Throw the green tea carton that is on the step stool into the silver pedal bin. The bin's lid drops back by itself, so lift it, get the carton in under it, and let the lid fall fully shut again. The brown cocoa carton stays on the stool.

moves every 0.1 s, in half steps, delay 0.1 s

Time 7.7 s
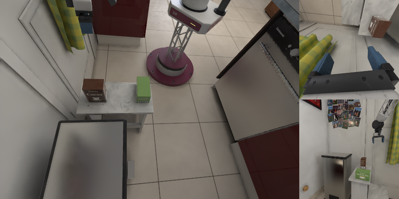C560 R452590380487599506532510406094e538430455

hold
R512508500497506496500
R528522500493516493500
R544534500490526487500
R557542500485536482500
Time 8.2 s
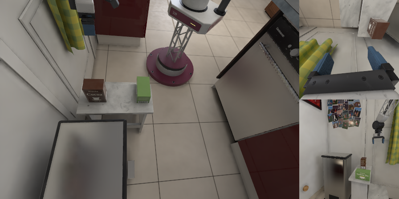C560 R457594380493600503522504403094e538431455

R561542500483540478500
R561542502483540478500
R559540502483542478500
R557536502483542478500
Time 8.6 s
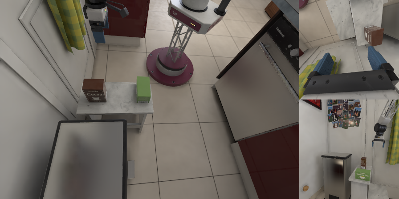C560 R470602380507599491492491401094e537432455

R557534502483540480500
R555534503483540480500
R553532501483542478500
R553534501483542478500
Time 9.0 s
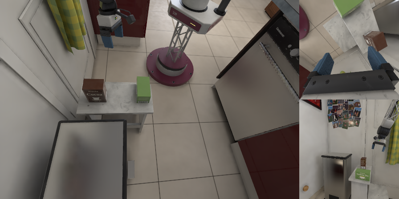C560 R482610380516595475461483409094e537434456

R551532501483540478500
R549532502483540480500
R549534502483540480500
R550534499481540478500
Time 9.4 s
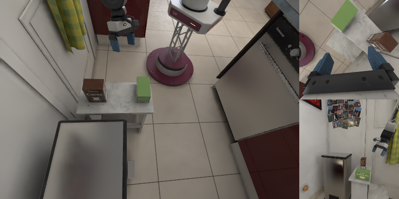C560 R492617380520589458434481428094e539437457

R550534497481540478500
R548536498483542480500
R548540496483542480500e512534498
R548542496483542478500
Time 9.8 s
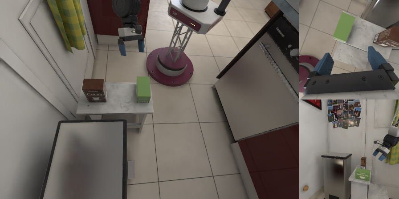C560 R503624379517579442413485453094e541444457

R545544492483540478500
R543550490483540480500
R541550486483538482500
R534548485486534484500
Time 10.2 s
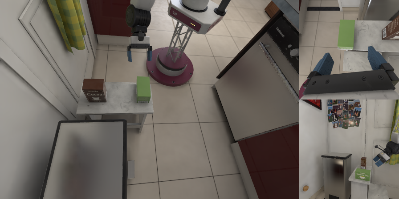C560 R512635377509569429402495482094e544454455

R524540485488524487500
R516532488493514493500
R509520491e498518482
R505512495
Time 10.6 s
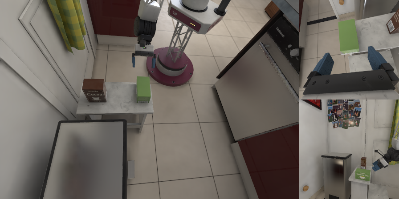C560 R516642374504565424400500494094e545461451

hold
R502504500
hold
hold
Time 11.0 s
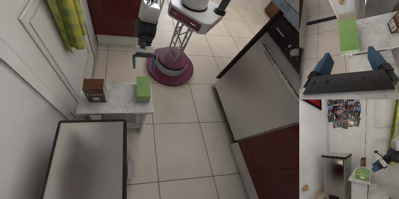C560 R516642374505565424400500494094e545461450

hold
R502518482
R501540466
R504556453
R501560449
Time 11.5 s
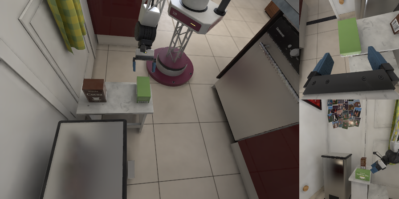C560 R516648369505565424400500494094e544468444

R504554453
R503542463
R500528474
R502516482500502500496
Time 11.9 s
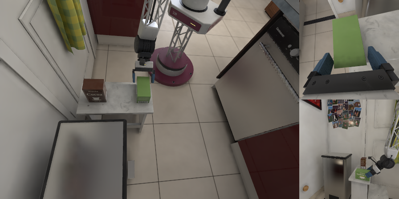C560 R517658360505565424400500494094e542477436

R501510490
R499504494
hold
hold
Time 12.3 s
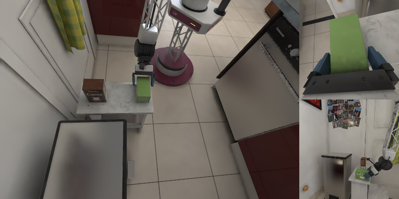C560 R517660358504565424400500495090e542479435

R500500500500500500496
hold
R500500500500500500496
hold
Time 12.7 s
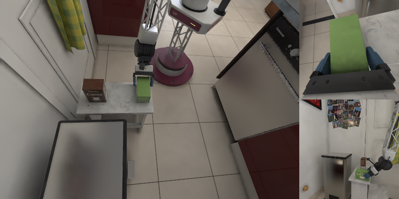C560 R517660358504565424400500495082e542479435

R500500500500500500496
hold
R500500500500500500496
hold
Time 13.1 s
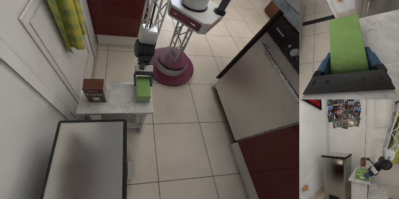C560 R517660358504565424400500495074e542479435

R500500500500500500496
hold
R500500500500498500496
hold
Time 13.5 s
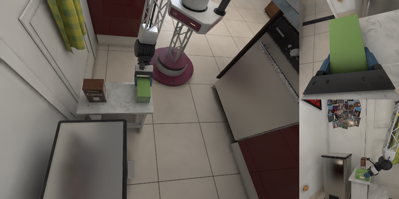C560 R517660358504565424400500495069e542479435

hold
hold
R503480492496500503496e506486499
R505460479
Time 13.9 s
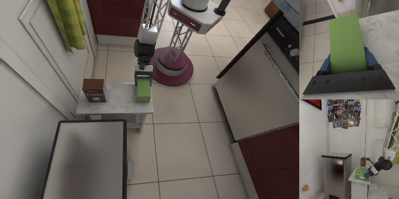C560 R517659358504564424400499494069e543478435

R511446460500502500500
R519446445505504495500
R523454430513512490506
R522466426520520487500
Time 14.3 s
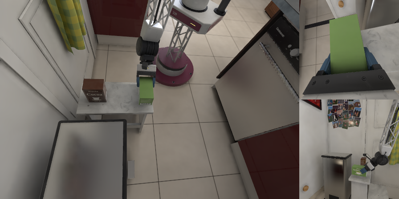C560 R520648347503567426400503498069e550469434

R521476429524526487500
R519484431524528487500
R517490435523528489500
R516492437523530491500
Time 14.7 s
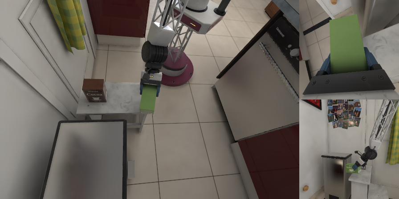C560 R524644332497579439402511519068e556465425

R516494439521532493500
R514496440520534495500
R512498442518534498500
R511498444516534498500
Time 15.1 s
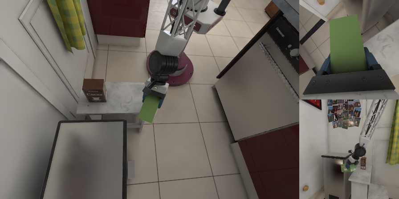C560 R527644319487587453411510544068e562465416

R511500444514536498500
R508498442512536500500
R509498444510536503500
R505498447509538505500
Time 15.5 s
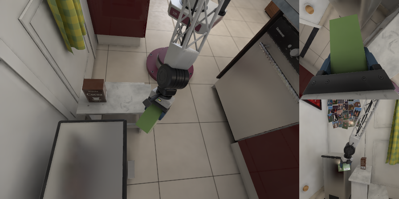C560 R529644308477591466425505566068e569472413

R505500445507538507500
R505500445507536507500
R505500445505536507500
R502498443501538510500
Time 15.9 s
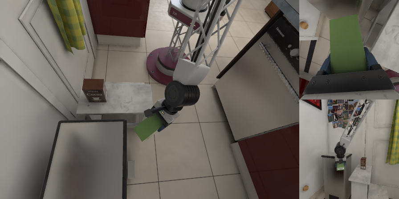C560 R529644296465591479446498584068e574481407

R500500441499538510500
R500500441500536512500
R498498440498536512500
R496498440496536513500
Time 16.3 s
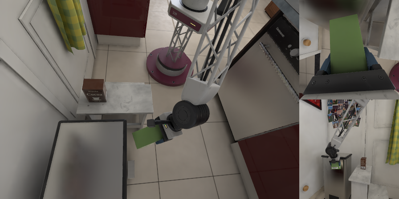C560 R529644284453588490472495596068e577491399

R494498442496532513500
R491496445493528511500
R487496447493518507500
R485492450493508505500
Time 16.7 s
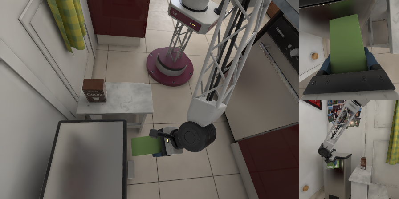C560 R527643272446584497492498600068e578500391

R482494468e495522491
R480498487498500500500
R482498498
R486500500
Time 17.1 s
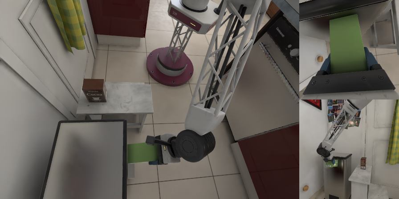C560 R523642268445584496493500600068e576503390

R492500499
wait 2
R498498500
R502494500
R502482500
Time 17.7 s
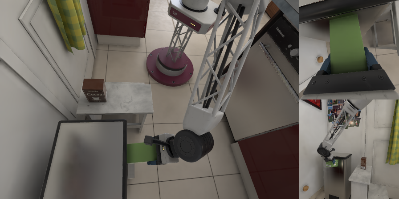C560 R523642268446584496493500600068e576503390

R502468500
R496452501
R490440499
R484428498
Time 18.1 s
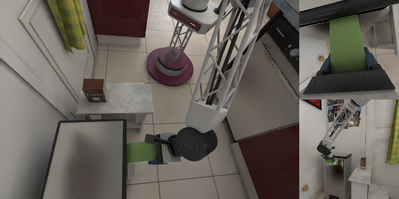C560 R522635268446584496493500600068e576497392

R484424498e499462520
R486436500
R488452500
R494472499
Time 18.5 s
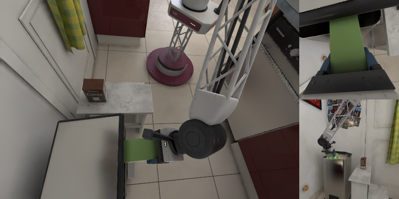C560 R519620267446584496493500600068e575490396

R498490500500500502500
hold
hold
hold
R480494499501500506500
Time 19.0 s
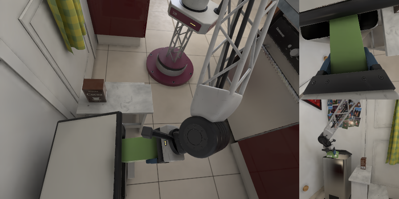C560 R519618267446584496493500600068e575489396

R459492495500500512500
R439500494499500520500
R425512494497500525500
R414520493498500529500
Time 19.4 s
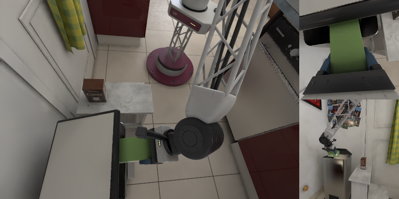C560 R509618267438578496493500600068e571493395

R412520494498500531500e473556492
R416522493498500529500
R425518494497500523500
R447514495498498516500
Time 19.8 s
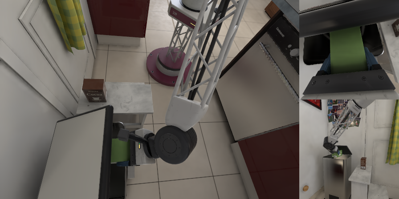C560 R491622265424565495494500600068e565504392

R466512499499500510500
R480520499
R490532499500500500526
R498526500
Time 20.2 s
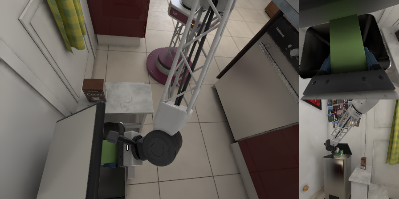C560 R485627265420560495493500600068e563509391

R500510500
R500504500
hold
hold
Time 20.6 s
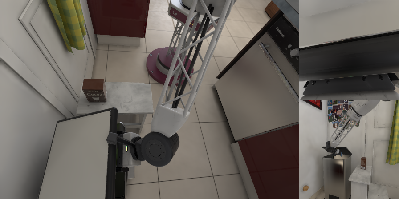C560 R485629265420560495493500600094e563510390

hold
hold
hold
R527506502
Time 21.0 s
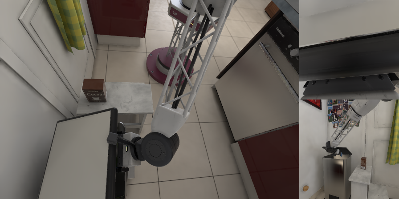C560 R485629265420560495493500600094e563510390

R553512505
R567514505e535498505
R569508505
R569502503
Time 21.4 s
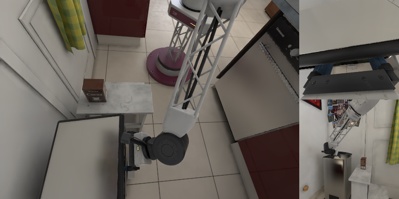C560 R497632266420560495493500600094e569509391

R569500505
R577490506500500502500
R586478507
R588466506500500502500
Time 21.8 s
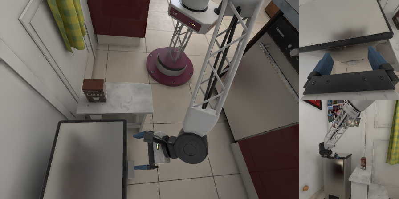C560 R513630267420559494493500600094e578505392

R580456507501500504500e545468518
R565454505
R547462504500500502500
R524478501
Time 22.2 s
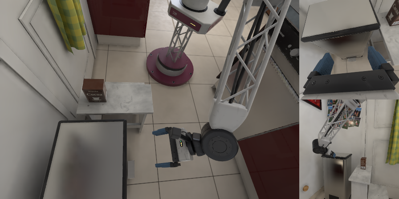C560 R527621268418558494493500600094e586498395

R506494501
hold
R500500500
hold
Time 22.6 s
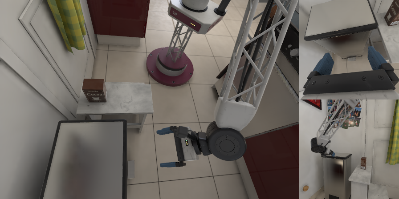C560 R528620268418558494493500600094e587497395

hold
hold
hold
hold
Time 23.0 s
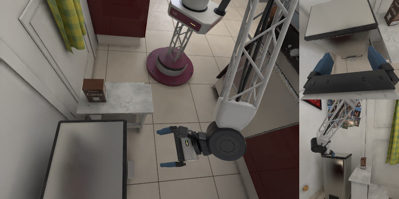C560 R528620268418558494493500600094e586497395

done
